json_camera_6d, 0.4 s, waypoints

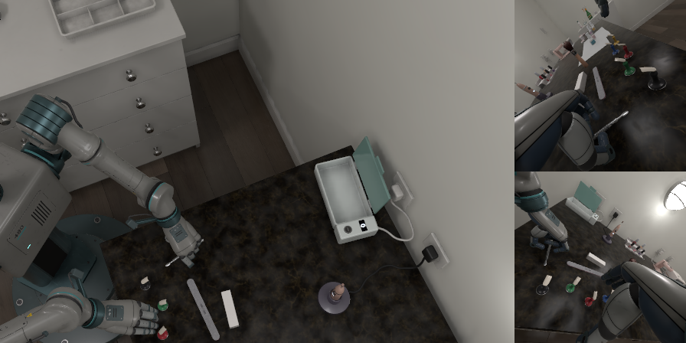R -303 346 1410, -1 39 92, 100 -4 3, 93, tips 15 -10 122, 21 103 119, 4 105 123, -13 105 119, -28 102 98. L -204 222 1597, -2 40 92, -60 -74 31, 9, tips 18 -28 104, 18 -68 105, 6 -36 87, -9 -31 78, -18 -32 70. Camera 1571, 1 -39 -92
{"right": {"position": [-0.303, 0.346, 1.410], "rotation": [-0.050, -0.920, 0.390, 0.999, -0.042, 0.029], "gripper": 0.093, "thumb": [0.015, -0.010, 0.122], "index": [0.021, 0.103, 0.119], "middle": [0.004, 0.105, 0.123], "ring": [-0.013, 0.105, 0.119], "little": [-0.028, 0.102, 0.098]}, "left": {"position": [-0.204, 0.222, 1.597], "rotation": [-0.800, 0.547, -0.249, -0.600, -0.738, 0.308], "gripper": 0.009, "thumb": [0.018, -0.028, 0.104], "index": [0.018, -0.068, 0.105], "middle": [0.006, -0.036, 0.087], "ring": [-0.009, -0.031, 0.078], "little": [-0.018, -0.032, 0.070]}}

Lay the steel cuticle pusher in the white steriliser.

{"right": {"position": [-0.303, 0.346, 1.410], "rotation": [-0.050, -0.920, 0.390, 0.999, -0.042, 0.029], "gripper": 0.093, "thumb": [0.015, -0.010, 0.122], "index": [0.021, 0.103, 0.119], "middle": [0.004, 0.105, 0.123], "ring": [-0.013, 0.105, 0.119], "little": [-0.028, 0.101, 0.098]}, "left": {"position": [-0.204, 0.232, 1.613], "rotation": [-0.799, 0.550, -0.243, -0.601, -0.739, 0.303], "gripper": 0.009, "thumb": [0.018, -0.028, 0.104], "index": [0.018, -0.068, 0.105], "middle": [0.006, -0.036, 0.087], "ring": [-0.009, -0.031, 0.078], "little": [-0.018, -0.032, 0.071]}}
